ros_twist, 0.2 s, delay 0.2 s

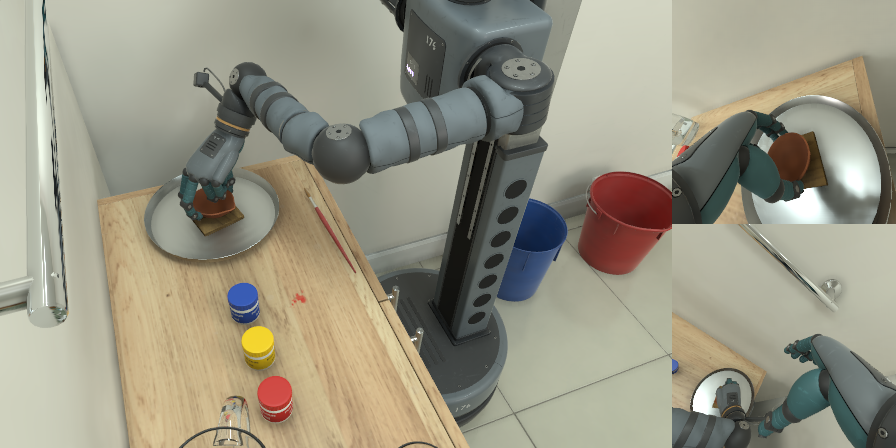R 473 -14 1259, 0 0 -100, 100 0 0, 96, tips 15 -12 123, 21 106 124, 4 106 125, -13 107 122, -28 104 102. L 498 -21 842, 0 1 -100, -87 -50 0, 64, tips 15 -7 124, 24 -86 125, 6 -86 125, -10 -42 56, -22 -42 51. Camera 566 765 1554, -25 -65 -71, -94 35 1

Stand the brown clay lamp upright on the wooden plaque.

right_twist: {linear: {x: 0.000, y: 0.000, z: 0.000}, angular: {x: 0.00, y: 0.00, z: 0.00}}
right_gripper: {position: 0.096}
right_thumb: {thumb_x: 0.000, thumb_y: 0.000, thumb_z: 0.000}
right_index: {index_x: 0.000, index_y: 0.000, index_z: 0.000}
right_middle: {middle_x: 0.000, middle_y: 0.000, middle_z: 0.000}
right_ring: {ring_x: 0.000, ring_y: 0.000, ring_z: 0.000}
right_little: {little_x: 0.000, little_y: 0.000, little_z: 0.000}
left_twist: {linear: {x: 0.000, y: 0.000, z: 0.000}, angular: {x: 0.00, y: 0.00, z: 0.00}}
left_gripper: {position: 0.067}
left_thumb: {thumb_x: -0.004, thumb_y: 0.084, thumb_z: 0.005}
left_index: {index_x: 0.007, index_y: -0.051, index_z: 0.000}
left_middle: {middle_x: 0.000, middle_y: -0.045, middle_z: 0.005}
left_ring: {ring_x: 0.000, ring_y: 0.000, ring_z: 0.000}
left_little: {little_x: 0.000, little_y: 0.000, little_z: 0.000}
